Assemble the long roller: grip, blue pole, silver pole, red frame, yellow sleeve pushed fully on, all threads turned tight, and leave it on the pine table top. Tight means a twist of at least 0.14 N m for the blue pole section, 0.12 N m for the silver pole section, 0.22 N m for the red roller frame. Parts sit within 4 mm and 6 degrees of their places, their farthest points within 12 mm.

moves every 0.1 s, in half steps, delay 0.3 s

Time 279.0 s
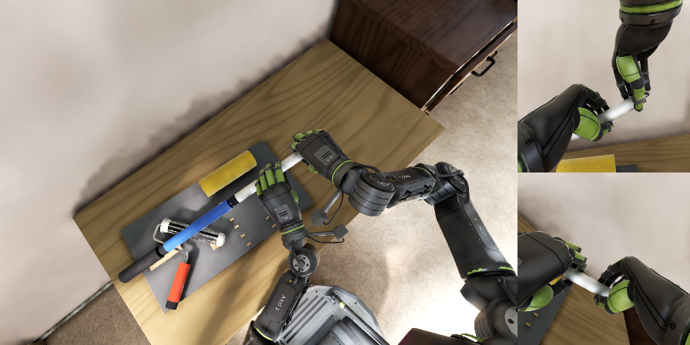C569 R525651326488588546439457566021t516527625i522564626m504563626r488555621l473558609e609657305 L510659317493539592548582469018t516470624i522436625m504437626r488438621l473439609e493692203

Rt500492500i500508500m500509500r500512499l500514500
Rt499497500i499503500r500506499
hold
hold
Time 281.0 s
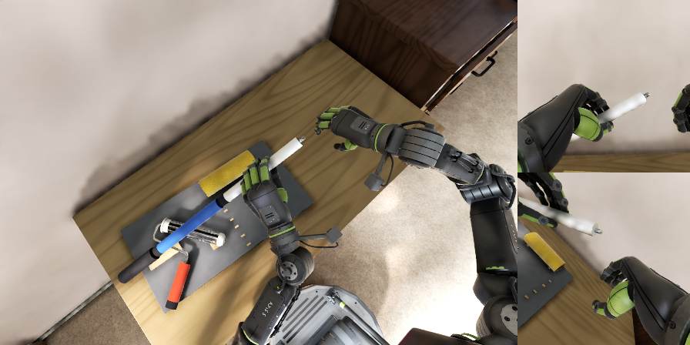C569 R543649336481594527425468558044t515517624i521576625m504577626r487577621l473579609e634653302 L502640313499535594560575473018t516470624i522437625m504437626r488438621l473439609e486686204

R422524433493490500500 L434424462507502478500e440444483
R422522433493490500500 L431426459507502478500e465466487
R424520432494490501500 L428430460508502479500e475478487
R424522432494490501500 L426436458507502480500
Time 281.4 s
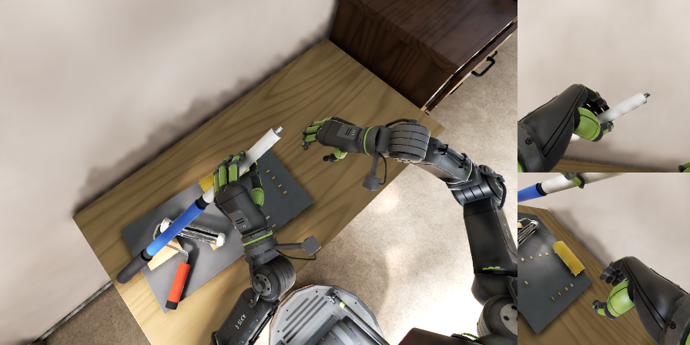C569 R533655327478597512417474550044t515517624i521576625m504577626r487577621l473579609e627656303 L489622306507529596571566475018t516470624i522437625m503437625r488438621l473439609e473674203

R422522433493492500500 L423438456507502480500
R422522433492492501500 L420442457508502479500
R422524433492490501500 L424450459507502480500
R424524434493490500500 L434460462506502482500e474476471
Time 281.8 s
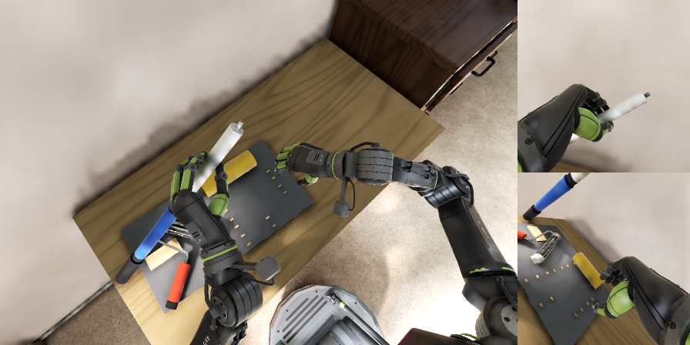C569 R518660314477597506414477545044t515517624i521576625m504577626r487577621l473579609e612661304 L476608299513522597579556476018t516470624i522437625m503437625r488438621l473439609e465667199

R424522434493490500500 L446470468505502486500e479482475
R422522433493490500500 L459482478503502490500
R424524434494492501500 L477490488500500493500
R424522434493492502500 L488498493
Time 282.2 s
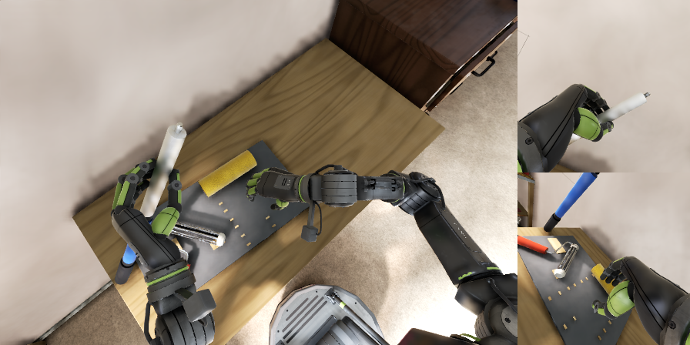C569 R499667298477597497411480540044t515517624i521576625m504577626r487577621l473579609e595664302 L459594289519514597587544477018t516470624i522437625m503437625r488438621l473439609e459661193

R426522436492490501500 L495502496
R426522436492490501500e438502467
R424522434494492501500e437498464
R424522434494492501500 Lt501465484i498518493m501511495l499502500
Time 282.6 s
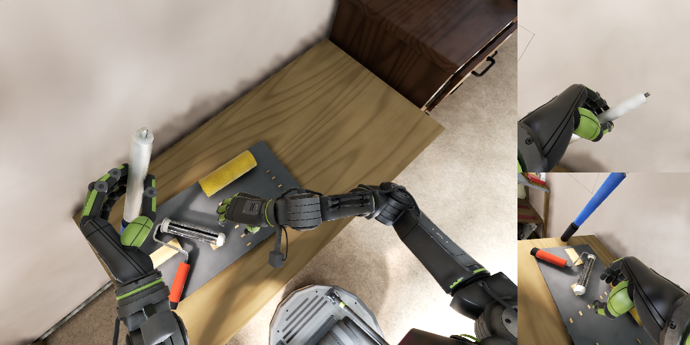C569 R481672283477597490408482535044t515517624i521576625m504577626r487577621l473579609e579667296 L453590286521511597589540477018t516470624i522436625m503437625r488438621l473439609e457660191

R424524434492490501500
R424524434492490501500
R426524436493492502500e444474461
R427526437493492502500e446452473
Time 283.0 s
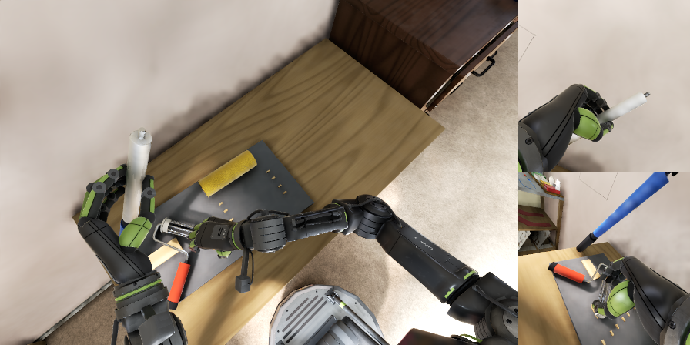C569 R464678269479596483406484529044t515517624i521576625m504577626r487577621l473579609e565667287 L452590285520510597589540477018t516470624i522436625m503437625r488438621l473439609e457660191

R441532452494492501500e458456476 L500506503
R462546470e473474483
R482548487496500502500e492492494
R495538496
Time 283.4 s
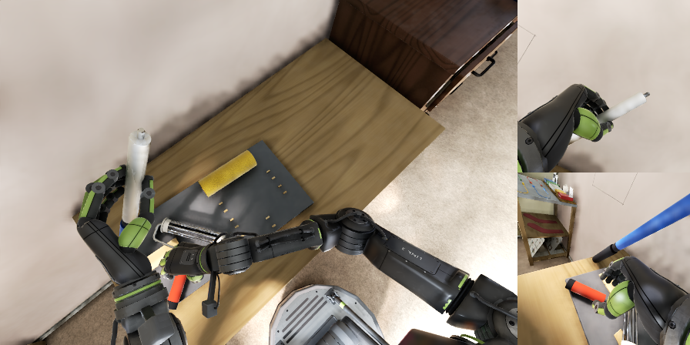C569 R447684254480595476404485523044t515517624i521576625m504577626r487577621l473579609e552661278 L452590285520510597589541477018t516470624i521436625m504437625r488438621l473439610e457659191

R502522501e500498503
R503510500e501490506
R503502502e499492504
hold
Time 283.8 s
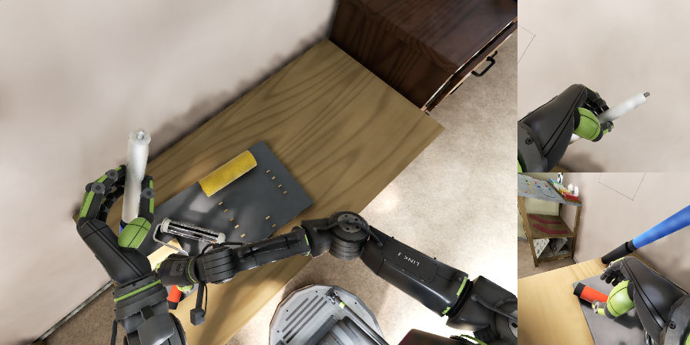C569 R441693250480594473403486521044t515517624i521576625m504577626r487577621l473579609e548659276 L452590285520510597588541477018t516470624i521436625m504437625r488438621l473439610e457659191

R503498500
hold
hold
hold
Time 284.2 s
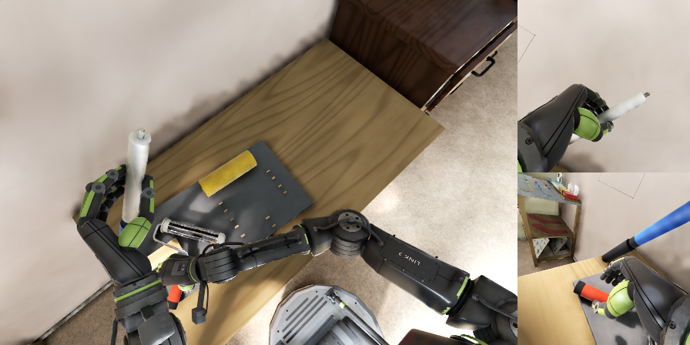C569 R441695250480594473403485521044t515517624i521576625m504577626r487577621l473579609e549657277 L452590285520510597588541477018t516470624i521436625m504437625r488438621l473439610e457659191

hold
R503498502
Lt500465484r501504499l500501499
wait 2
R501512498e496496499
R501528498501500498500e496492499
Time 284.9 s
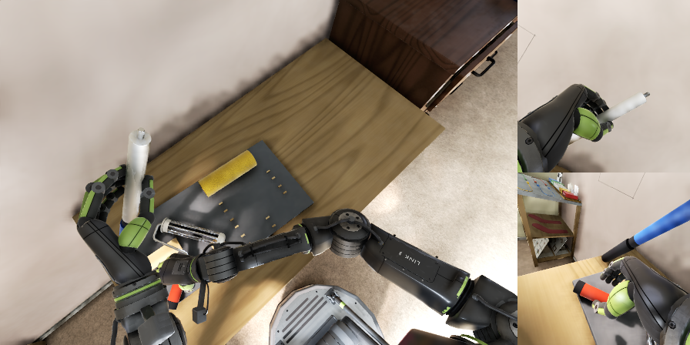C569 R441695250480594473403485521044t515517624i521576625m504577626r487577621l473579609e549657277 L452590285520510597588541477018t516470624i521436625m504437625r488437621l473439609e457659191

R500534500e494490498
R501532498t500505501i500496501m500495500r500496500l500496500e497496498
R503526500e500504497
R503520500i500495500m500494500r500496500e501508496
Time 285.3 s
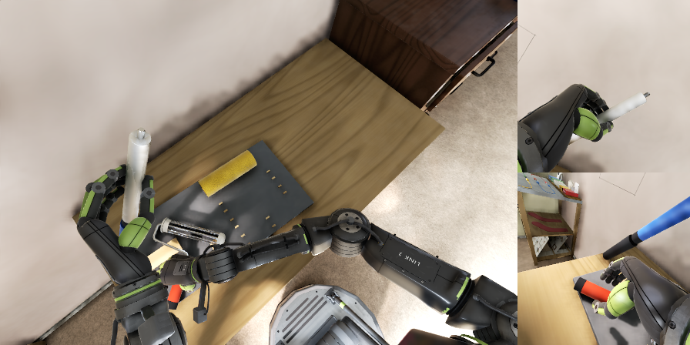C569 R441698250480594474403486521044t515517624i521576625m504577626r487577621l473579609e548657277 L452590285520510597589540477018t516470624i521436625m504437625r488437622l473439609e457659191

Rt500505500i500493500m500498500r500496500l500496500
R503502500t500505500i500493500m500500499r500496500l500496500
Rt500505500i500496500m500501500r500496500l500496500
Rt500501499i500497499m500499500r500495500l500494500
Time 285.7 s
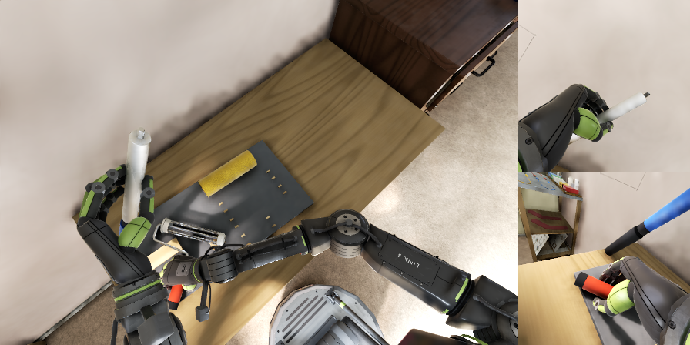C569 R441705250481594474403486521035t515521625i521571626m504571626r487573621l473575609e548657276 L452590285520510597589540477018t516470624i521436625m504437625r488437622l473439609e457659191

Rt501514496i500490497m500495499r500493500l500493500
Rt503528491i500483495m500492498
Rt504538485i499479493m500490497r501496499l500497499
Rm500493498r501495498l500497499
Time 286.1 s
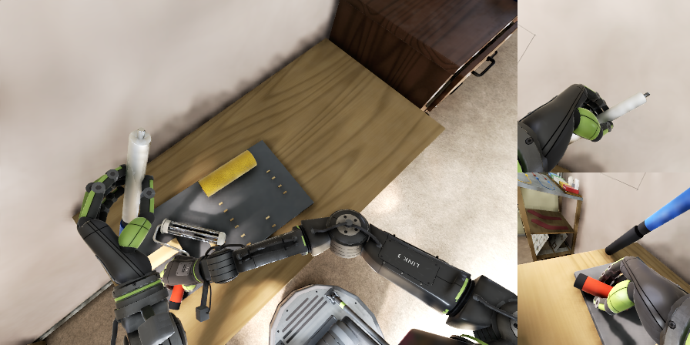C569 R441705250481595474403486521030t515524625i521567626m504571625r487567621l473568610e548657276 L452590285520510597589540477018t516470624i521436625m504437625r488437622l473439609e457659191

Rt504537484i499478492m501492497
Ri499477492
R501496498l501498500
R501484498
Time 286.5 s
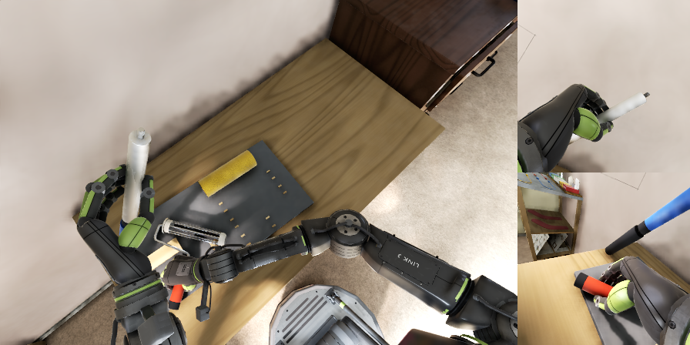C569 R441705250481595474403486521025t515527624i521567626m504567624r488565621l472566609e548657276 L452590285520510597589540477018t516470624i521436625m504437625r488437622l473439609e457659191

R503470500
R502460501
R502456501
R503462500t501536485l500498500
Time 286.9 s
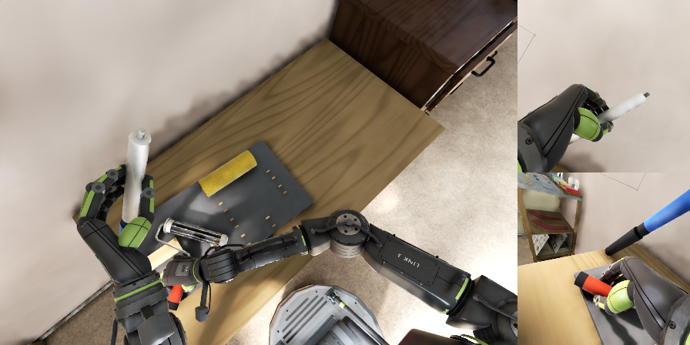C569 R441704250481594474403486521025t516527624i520567626m504567624r488565621l473565609e548657276 L452590285520510597589540477018t516470624i521436625m504437625r488437622l473439609e457659191

R501470498
R501480498
R503488500
hold
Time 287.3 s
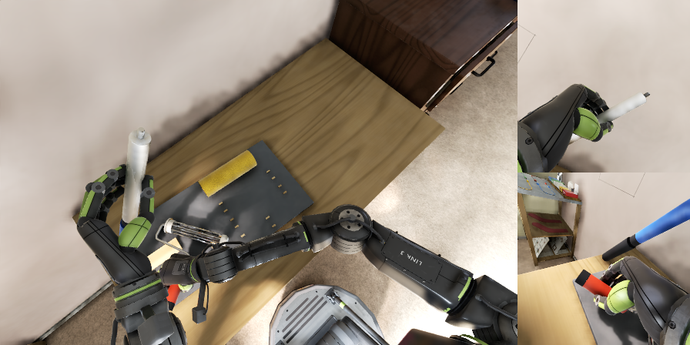C569 R441696250480594473403486521025t517527624i519567626m504567624r488565621l473563609e548653278 L452590285520510597589540477018t516470624i521436625m504437625r488437622l473439609e457659191

R502496501503500500500
hold
Lt499466485m501512494
R503498500502500501500t500537483i501475491
